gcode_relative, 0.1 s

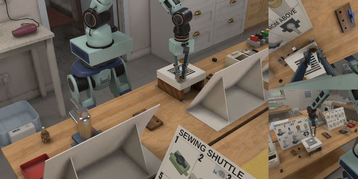R 492 150 135, 0 0 -100, -24 -97 0, 21. Base. Camera 1465 -778 921, -70 48 -54, 59 81 -5

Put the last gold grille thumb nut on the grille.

G91 G1 X0.1 Y0.0 Z-3.4 A0.0 B0.0 C0.0 S0.0
